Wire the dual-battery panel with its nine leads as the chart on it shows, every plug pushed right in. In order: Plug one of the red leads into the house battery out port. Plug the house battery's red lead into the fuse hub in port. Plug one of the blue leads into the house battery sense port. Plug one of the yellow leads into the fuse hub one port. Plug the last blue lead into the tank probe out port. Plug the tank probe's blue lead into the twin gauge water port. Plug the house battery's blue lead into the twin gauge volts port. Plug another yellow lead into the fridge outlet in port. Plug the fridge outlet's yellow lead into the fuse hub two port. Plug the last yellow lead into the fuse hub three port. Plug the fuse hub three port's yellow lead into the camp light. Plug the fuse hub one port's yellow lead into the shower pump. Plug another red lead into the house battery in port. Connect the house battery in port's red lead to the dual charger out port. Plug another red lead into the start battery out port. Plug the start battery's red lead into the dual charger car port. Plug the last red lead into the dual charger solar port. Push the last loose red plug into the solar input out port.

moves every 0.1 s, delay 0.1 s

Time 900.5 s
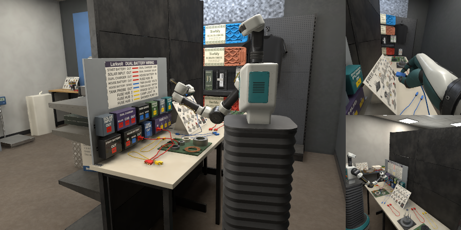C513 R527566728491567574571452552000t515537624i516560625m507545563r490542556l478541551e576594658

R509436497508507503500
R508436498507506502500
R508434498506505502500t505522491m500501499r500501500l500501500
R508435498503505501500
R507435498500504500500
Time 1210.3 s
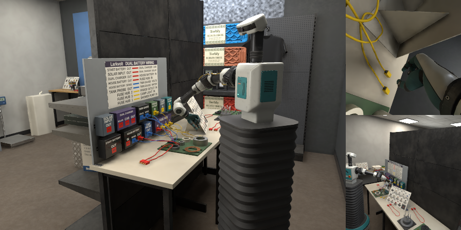C513 R548633722556578472546499589016t515525624i515569625m506543574r490540566l479539559e566540699

hold
R506507498
R510517498499501500500
R513524497
R511524497500501501500
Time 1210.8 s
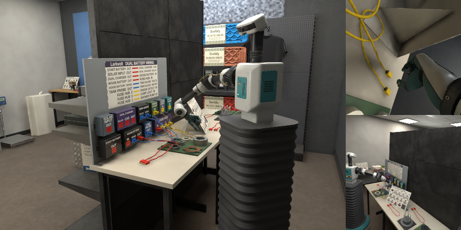C513 R550636722556578471546500589016t515525624i515569625m506543574r490540566l479539559e569544699

R508522497
R503518498
R500514499500500500500
R500511498
R500507498
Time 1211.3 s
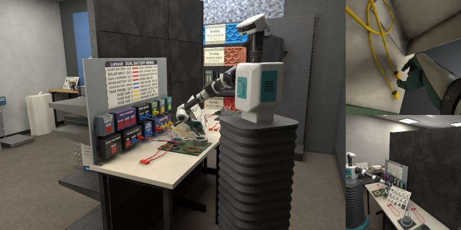C513 R553647722555578470547501588016t515525624i515569625m506543574r490540566l479539559e574557697

R501504499
R500501499
hold
hold
R500498498
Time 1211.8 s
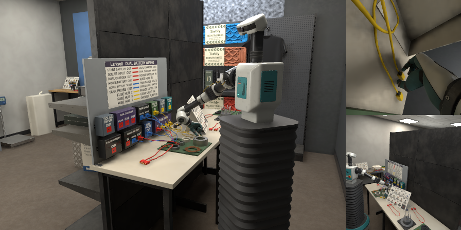C513 R553650722555578470547501588016t515525624i515569625m506543574r490540566l479539559e574561696

hold
hold
R500498499
hold
R499499499
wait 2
Rt500502500i501497500
Rt500503500i501496500m500500498r500500498l500500498
Rt500507499i501492499m500500497r500500497
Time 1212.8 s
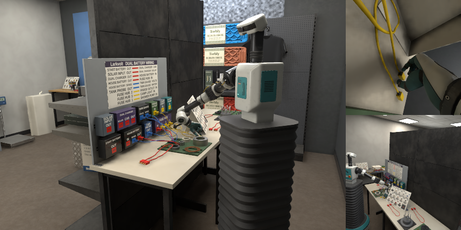C513 R553650722555578470547501588016t515525624i515569625m506543574r490540566l479539559e574561695

R500498498501500500500t501512498i502487497m500500497r500500497l501500497
Rt501516496i502483495m500500497r500500497
Rt501516495i502484495m500500497r500500497l501501498
Rt501507498i501493498m500500497r500500497l501501498
Rm500500497r500500497l500500498
